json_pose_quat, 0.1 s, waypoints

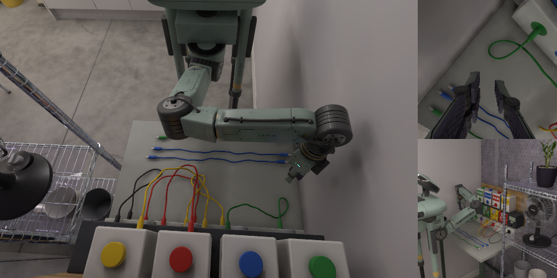R 650 286 155, 12 -2 -99, 66 -75 9, 21. Base. Camera 865 54 802, -45 -4 -89, -6 100 -2
{"arm": {"position": [0.650, 0.286, 0.155], "rotation": [0.029, 0.933, 0.353, 0.054], "gripper": 0.021}, "base": [0.000, 0.000, 0.000]}

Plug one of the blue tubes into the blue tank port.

{"arm": {"position": [0.624, 0.291, 0.140], "rotation": [0.012, 0.894, 0.445, 0.052]}, "base": [0.000, 0.000, -0.001]}
